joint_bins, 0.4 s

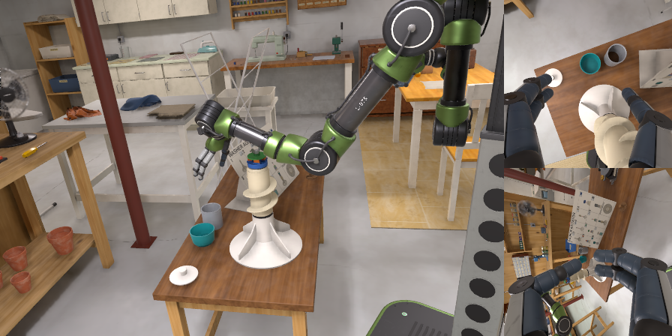R joints 75 -10 139 103 -99 118, 352 -373 500, 77 29 -56, -41 -44 -80, 16, tips 0 -17 130, 12 16 131, -12 16 131. L joints 14 28 84 40 -96 79, 696 303 328, 39 8 -92, 4 -100 -7, 103, tips 0 60 146, 12 -60 147, -12 -60 147. Torso joints 678. Base. Camera -202 1132 852, 60 -69 -41, -78 -62 -10

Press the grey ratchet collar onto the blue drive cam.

128 128 129 128 128 128 32 128 128 128 128 128 128 128 128 128 128 128 128 128 128 128 209 128 128 128 128 128 128 128 128 128 128 147 93 140
